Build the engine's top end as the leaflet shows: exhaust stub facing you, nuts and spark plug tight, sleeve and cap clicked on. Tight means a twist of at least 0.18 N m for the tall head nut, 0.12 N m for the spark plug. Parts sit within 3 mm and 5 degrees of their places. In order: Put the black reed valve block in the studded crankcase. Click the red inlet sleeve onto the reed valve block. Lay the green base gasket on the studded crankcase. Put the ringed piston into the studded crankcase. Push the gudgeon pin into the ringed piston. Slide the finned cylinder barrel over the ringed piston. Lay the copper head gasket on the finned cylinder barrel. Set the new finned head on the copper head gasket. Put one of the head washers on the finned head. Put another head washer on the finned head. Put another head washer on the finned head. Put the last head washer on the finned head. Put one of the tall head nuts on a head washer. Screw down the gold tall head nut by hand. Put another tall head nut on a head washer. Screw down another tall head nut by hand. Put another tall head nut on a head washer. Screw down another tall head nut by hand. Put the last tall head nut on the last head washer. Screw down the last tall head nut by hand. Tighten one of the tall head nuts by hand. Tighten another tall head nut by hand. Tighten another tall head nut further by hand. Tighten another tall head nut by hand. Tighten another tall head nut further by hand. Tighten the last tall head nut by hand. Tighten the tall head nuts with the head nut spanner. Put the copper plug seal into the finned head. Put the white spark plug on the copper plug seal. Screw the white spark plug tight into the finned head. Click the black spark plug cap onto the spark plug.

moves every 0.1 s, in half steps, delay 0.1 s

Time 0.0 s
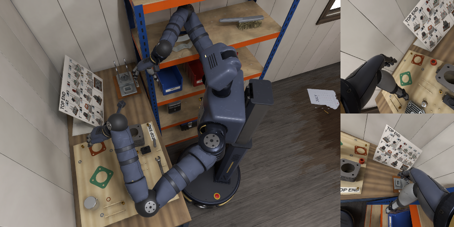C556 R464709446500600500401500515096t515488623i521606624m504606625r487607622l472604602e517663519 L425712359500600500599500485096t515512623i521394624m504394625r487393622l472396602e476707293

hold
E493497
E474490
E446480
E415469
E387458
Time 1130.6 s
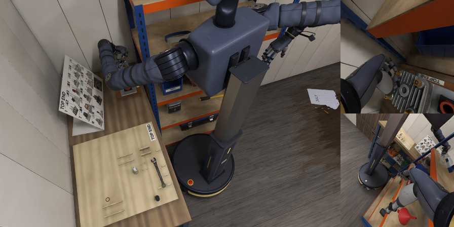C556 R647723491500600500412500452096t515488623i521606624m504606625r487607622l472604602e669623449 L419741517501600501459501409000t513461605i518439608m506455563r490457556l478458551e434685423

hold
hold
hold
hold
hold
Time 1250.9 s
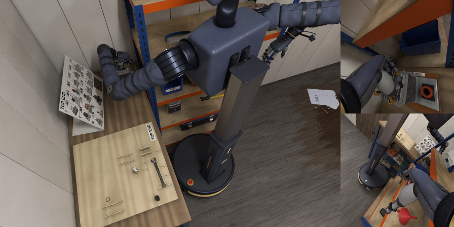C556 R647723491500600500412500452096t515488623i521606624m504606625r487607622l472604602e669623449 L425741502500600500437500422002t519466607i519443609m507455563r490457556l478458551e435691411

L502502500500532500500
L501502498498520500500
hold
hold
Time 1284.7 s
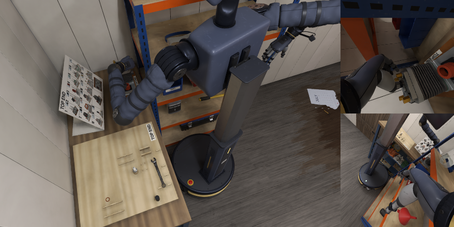C556 R647723491500600500412500452096t515488623i521606624m504606625r487607622l472604602e669623449 L426738501461564566414500449016t515476624i516431625m506457574r490460566l479461560e444699383

Lt500495500i500505500
Lt500496500i500505500
Lt500496500i500505500
Lt499496500i500505500
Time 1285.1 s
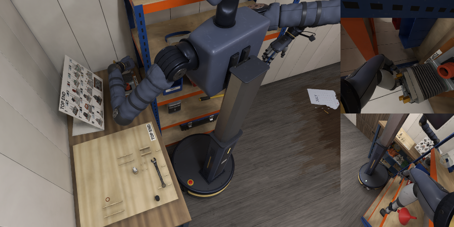C556 R647723491500600500412500452096t515488623i521606624m504606625r487607622l472604602e669623449 L426738501461564566414500449006t515469624i516438626m506457574r490460566l479461560e444699383

Lt499496500i500505500
Lt499500500i501505500
Lt500498499i500503499
Lt501493498i501506498m500500499r500500498l500500498
Lt501488496i501510496m500500497r500500497l501500497
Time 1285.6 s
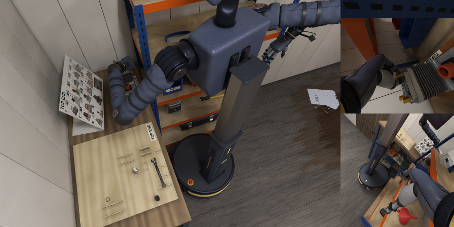C556 R647723491500600500412500452096t515488623i521606624m504606625r487607622l472604602e669623449 L426738501461564566414500449003t515467624i516442626m506457574r490460566l479461560e444699383

Lt501488496i502511496r500500497
Lt501488496i502511496m500500497r500500497l501499497
Lm500500497r500500497
Lm500500497r500500497l500500498
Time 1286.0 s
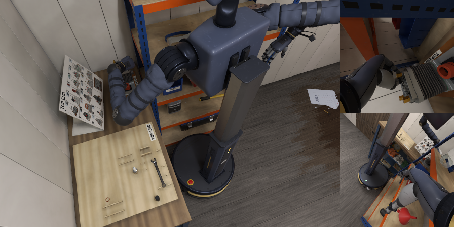C556 R647723491500600500412500452096t515488623i521606624m504606625r487607622l472604602e669623449 L426738501461564566414500449001t515465624i516442625m506456571r490460562l479461556e444699383

Lm500500497r500500497l500500498
hold
Lm500500497r500499497l500499498
hold
L498500499498514500500t502479493i504520492m500500497l500499499
L495502497498538499500t504468485i506531483m500499498r499498499
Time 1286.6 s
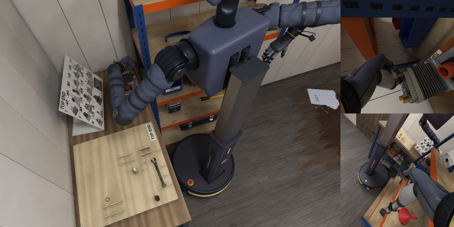C556 R647723491500600500412500452096t515488623i521606624m504606625r487607622l472604602e669623449 L426738501461564566414500449001t515465624i516442625m506456566r490459558l479460553e444699383

L493502497500554498500t505464481i505536478l500499499
L494508499500560500500t503467482i502536478m500499499l500499499
L494504508500548500500i505531481r500499499
L496504509500524500500t503471484
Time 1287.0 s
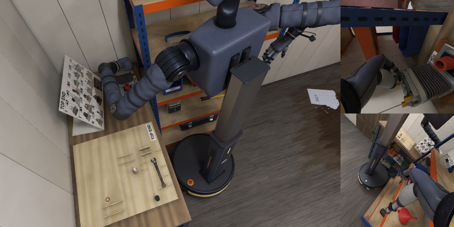C556 R647723491500600500412500452096t515488623i521606624m504606625r487607622l472604602e669623449 L426737499486564576402500481000t517458622i517446624m507455564r490457557l477458552e440697391

Lt501476487m500500499
R501502506 L500502516t499482491i506529483l501500500
Lt496487494i505522488
R497498503 Lt490520509i498487505m500501503r500502503l501501502
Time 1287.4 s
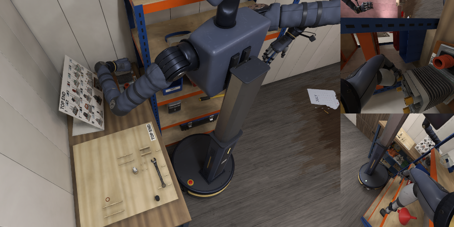C556 R648723491500600500412500452096t515488623i521606624m504606625r487607622l472604602e669623449 L428738500495564577400501493000t526443616i518455621m507455563r490457556l477458551e439697395

Lt489514508m499502511r500503510l501503508
R494498501 L495504503500500500500
Lt488510505i499494503l501501505
Lt494494497i503516494m500500499r500499500l501500500
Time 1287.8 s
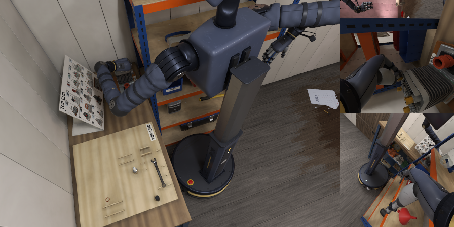C556 R647722490500600500412500453096t515488623i521606624m504606625r487607622l472604602e669623448 L427738499495564577400501493000t523450621i516445625m506457572r490460564l478461558e439697395

R501502504 Lt499479488i506534483r500500497l501499497
Lt502472482i508538477m500500497r500500497
L494502501t501475485i506534480m500500497r500500497l501500497
L495502495t499483491i505527486m500500497r500500497l500500498
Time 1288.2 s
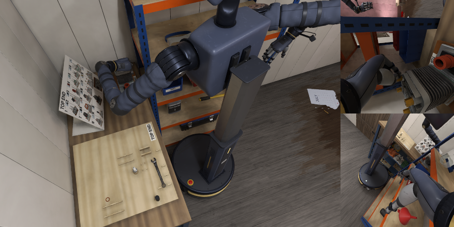C556 R648723491500600500412500453096t515488623i521606624m504606625r487607622l472604602e669623449 L428738500495564576400501493000t519449621i516445625m506457572r490460563l479460557e439697395

L498502490t496491496i503519492m500500497r500500497l500500498
Lt493496498i502511495m500500497r500500497l500500498
Lt491500500i501507497m500500497r500499497l500499498
Lt489502501i499503498m500500497l500499498
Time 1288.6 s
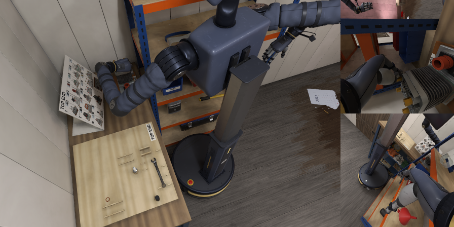C556 R648723491500600500412500452096t515488623i521606624m504606625r487607622l472604602e669623449 L428738499495564576400501493000t527447620i518451624m506456568r490459560l479460554e440697394

Lt490504502i500499501m500500497
Lt490503501i500500501m500499498r499499499l500499499
Li500501500
hold
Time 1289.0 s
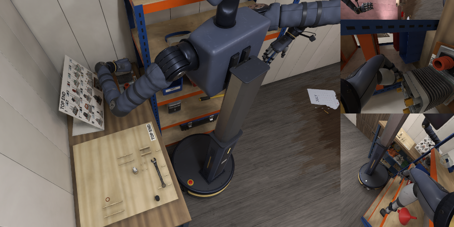C556 R648723491500600500412500452096t515488623i521606624m504606625r487607622l472604602e669623449 L428737499495564577400501493000t524450622i517449624m506456564r490458557l478459552e440697394

Lt493500500i501504498
Lt494506502i500500499m500501502r500500502l501501502
Lt494516503i499493500m500502506r500501505l501502505
Lt496523503i499488500m500501508r500503507l501502507
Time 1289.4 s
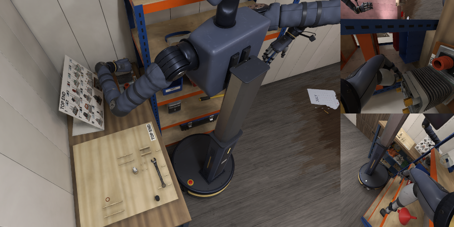C556 R648723491500600500412500452096t515488623i521606624m504606625r487607622l472604602e669623449 L428738498495564576400501493000t519452622i516444626m506455565r490458558l478459552e440697394

Lt497522502i499489500m500501506r500502507
Lt496517501l501500503
Lt496518502
R498500502 Lt496520503
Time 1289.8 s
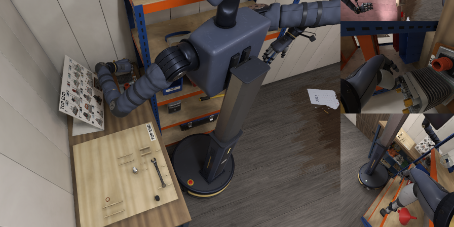C556 R648723491500600500412500452096t515488623i521606624m504606625r487607622l472604602e669623449 L428738498495564576400501493004t518463622i515432626m507457574r490460566l479461559e440697393

Lt495521503
Lt494523503
Lt493524503
Lt493525503
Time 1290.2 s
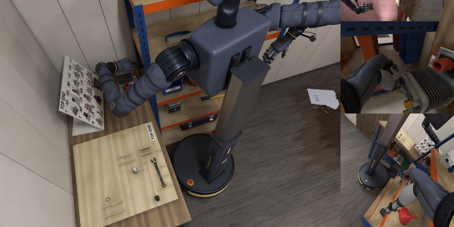C556 R648723491500600500412500452096t515488623i521606624m504606625r487607622l472604602e669623448 L429738498495565576400501493008t518467622i515431626m507457574r490460566l479461560e440697393

L488500509t492526503
Lt492527503
Lt492528503
Lt491528502
Lt491528502
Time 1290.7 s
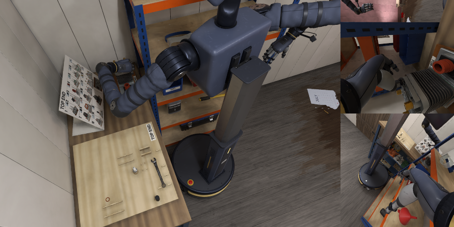C556 R648723491500600500412500452096t515488623i521606624m504606625r487607622l472604602e669623448 L430738497496565576400501494011t517470623i515431626m507457574r490460566l479461560e440697393

Lt491529501
L483500506t490529501
L484498500t490530501
L490500494t497509500
L499500488t505485500
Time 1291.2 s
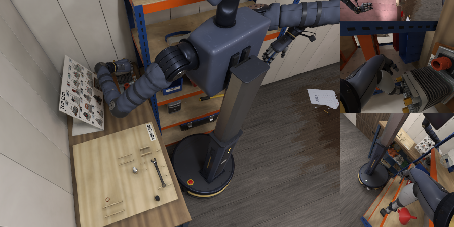C556 R647723491500600500412500452096t515488623i521606624m504606625r487607622l472604602e669623448 L427738497495564576400500493038t508497625i515431626m507457574r490460566l479461560e439697392

L504496489t506481500
Lt505486500
hold
Lt501497500
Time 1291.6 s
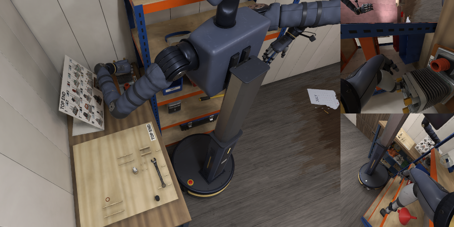C556 R648723491500600500412500452096t515488623i521606624m504606625r487607622l472604602e669623449 L428737495495564577400500493019t514478625i515431626m507457574r490460566l479461560e439696391

hold
hold
hold
hold
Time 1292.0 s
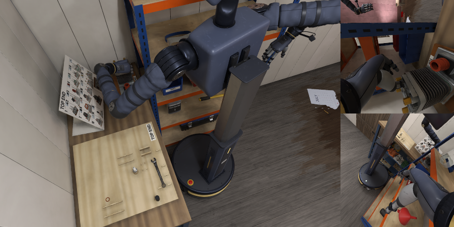C556 R647723491500600500412500452096t515488623i521606624m504606625r487607622l472604602e669623448 L427738496495564576400501493017t515476625i515431626m507457574r490460566l479461560e440696391

R500500500
hold
hold
hold
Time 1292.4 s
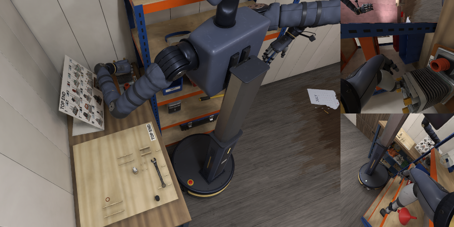C556 R647723491500600500412500452096t515488623i521606624m504606625r487607622l472604602e669623448 L427738496495564576400500493017t515476625i515431626m507457574r490460566l479461560e440696391

L501498504487494499500
L500496508475488498500
L498494511471486498500
L500496510472486496500
